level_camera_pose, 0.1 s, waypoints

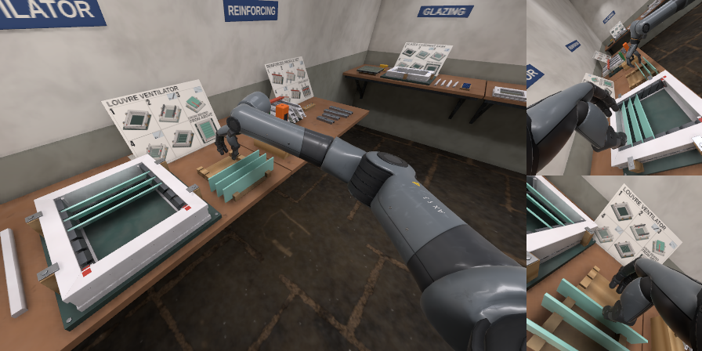R -124 389 599, -5 100 4, -77 -6 63, 35, tips 17 21 123, 26 72 124, 6 72 124, -13 40 66. L -543 202 284, 8 99 14, -52 16 -84, 42, tips 17 -17 123, 26 -76 124, 6 -76 125, -13 -40 67. Base. Camera 499, 0 63 77, 100 0 0
R469597400495600504423494563035t500500500i500500500m500500500r500500500 L364550321508599514448516416042t500500500i500500500m500500500r500500500 B500500500

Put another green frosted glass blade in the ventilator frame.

R474602404498600503424496564035 L364550321508599514447516416042m500500499r500500501
